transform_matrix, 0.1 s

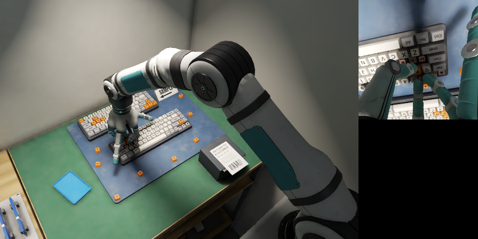R 688 94 59, 0 0 -100, 93 37 0, 17, tips 0 -17 146, 109 -36 133, 10 13 146, -10 13 146, -111 -36 131. Base. Camera 107 382 895, 48 -45 -75, -63 -77 5
matrix: -0.372 0.928 -0.002 0.688 0.928 0.372 -0.001 0.094 0.000 -0.002 -1.000 0.059; gripper: 0.017; thumb: 0.000 -0.017 0.146; index: 0.109 -0.036 0.133; middle: 0.010 0.013 0.146; ring: -0.010 0.013 0.146; little: -0.111 -0.036 0.131
base: 0.000 0.000 0.000

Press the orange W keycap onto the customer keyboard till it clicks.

matrix: -0.372 0.928 -0.001 0.684 0.928 0.372 -0.001 0.089 0.000 -0.001 -1.000 0.058; gripper: 0.009; thumb: 0.000 -0.012 0.146; index: 0.112 -0.037 0.129; middle: 0.008 0.010 0.146; ring: -0.007 0.011 0.146; little: -0.112 -0.036 0.130
